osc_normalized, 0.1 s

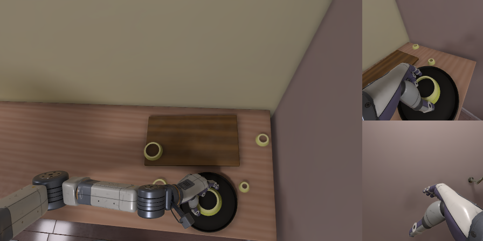R 500 -62 483, 45 89 -8, 89 -44 8, 96, tips 15 -12 123, 21 106 124, 4 106 125, -13 107 122, -28 104 102. L 466 490 37, 38 -17 -91, -40 -92 1, 57, tips 15 2 124, 15 -96 125, 6 -44 73, -10 -39 63, -22 -40 57. Camera 499 398 858, -20 37 -91, 96 26 -11

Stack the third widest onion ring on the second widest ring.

[0.000, 0.000, 0.000, 0.000, 0.000, 0.000, -1.00, 0.000, 0.000, 0.000, 0.000, 0.000, 0.000, 0.000, 0.000, 0.000, 0.000, 0.000, 0.000, 0.000, 0.000, 0.000, -0.014, 0.004, 0.040, 0.000, 0.000, 0.000, -0.20, 0.000, 0.000, 0.000, 0.000, 0.000, 0.000, 0.000, 0.000, 0.000, 0.000, 0.000, 0.000, 0.000, 0.000, 0.000]
